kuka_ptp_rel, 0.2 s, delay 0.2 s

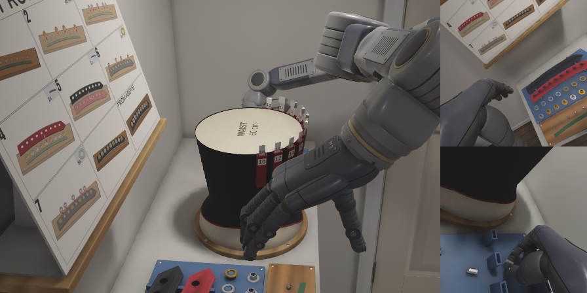R joints 47 63 -82 32 109 -62 -80, 588 -359 23, -3 4 -100, 62 78 1, 0, tips 15 37 124, 17 54 126, 7 43 69, -10 40 61, -21 40 55. L joints -14 101 72 106 -68 -104 -86, 430 392 363, 0 0 -100, -100 0 0, 96, tips 15 12 123, 21 -106 124, 4 -106 125, -13 -107 122, -28 -104 102. Torso joints 622. Base. Camera 445 861 728, 14 -87 -46, -99 -14 -5

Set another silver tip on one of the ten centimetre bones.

R: PTP_REL {A1 3.41, A2 3.64, A3 0.72, A4 6.99, A5 0.66, A6 -3.25, A7 3.74}
R: SET_middle({middle_x 0.0, middle_y 0.0, middle_z -1.0})
R: SET_ring({ring_x 0.0, ring_y -0.1, ring_z -1.0})
R: SET_little({little_x -0.1, little_y 0.5, little_z -1.2})
L: PTP_REL {A1 0.00, A2 -0.08, A3 0.10, A4 0.00, A5 0.09, A6 0.08, A7 -0.01}
